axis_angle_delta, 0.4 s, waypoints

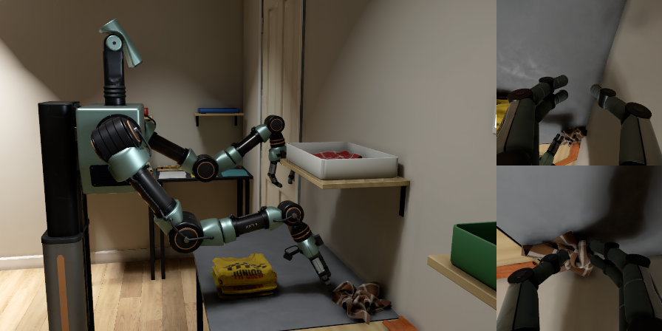R 674 -208 832, 48 -9 -87, 18 98 0, 30, tips 0 -24 146, 12 23 147, -12 23 147. L 663 237 1036, 19 -1 -98, 97 14 19, 31, tips 0 24 145, 12 -23 147, -12 -23 146. Base. Camera 189 -1411 1413, 19 96 -18, 98 -19 1

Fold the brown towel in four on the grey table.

right position: 3.8 1.1 -4.5; rotation: 0.18 0.98 -0.09 4.2; thumb: 0.0 0.0 0.0; index: 0.0 0.0 0.0; middle: 0.0 0.0 0.0
left position: 0.0 0.0 0.0; gripper: 3.1; thumb: 0.0 0.0 0.0; index: 0.0 0.0 0.0; middle: 0.0 -0.1 0.1
base: 0.0 0.0 0.0
